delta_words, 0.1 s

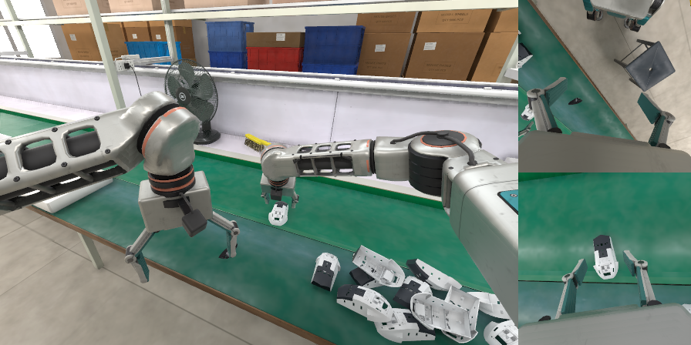R 75 503 681, 11 86 51, 97 2 -24, 80. L -128 369 302, 0 100 0, -94 0 -35, 144. Camera 582, 0 49 87, 100 0 0

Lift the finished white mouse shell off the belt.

R left 1 down 30 away 11 tipaway 1 cw 1 tipright 1 L right 0 tipaway 0
